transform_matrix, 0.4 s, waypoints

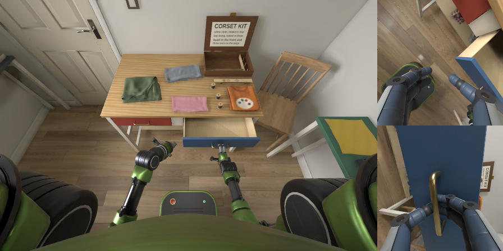R 478 -220 706, 95 -1 -30, 30 0 95, 0, tips 0 -8 139, 12 -1 140, -12 -2 140. L 379 113 865, 27 -1 -96, 67 -72 19, 32, tips 0 25 145, 12 -24 146, -12 -24 146. Base. Head 0 60. Camera 99 0 1647, 50 0 -87, 0 -100 0
right matrix: 0.005 0.303 0.953 0.478 1.000 0.003 -0.006 -0.220 -0.004 0.953 -0.303 0.706; gripper: 0.000; thumb: 0.000 -0.008 0.139; index: 0.012 -0.001 0.140; middle: -0.012 -0.002 0.140
left matrix: 0.693 0.666 0.274 0.379 0.694 -0.720 -0.006 0.113 0.193 0.195 -0.962 0.865; gripper: 0.032; thumb: 0.000 0.025 0.145; index: 0.012 -0.024 0.146; middle: -0.012 -0.024 0.146
base: 0.000 0.000 0.000
head: -0.001 1.048

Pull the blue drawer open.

right matrix: 0.008 0.312 0.950 0.464 1.000 -0.007 -0.007 -0.220 0.004 0.950 -0.312 0.708; thumb: 0.000 0.002 0.132; index: 0.012 -0.004 0.139; middle: -0.012 -0.005 0.139
left matrix: 0.692 0.665 0.280 0.378 0.694 -0.720 -0.005 0.113 0.198 0.198 -0.960 0.865; middle: -0.012 -0.024 0.147
head: 0.001 1.047
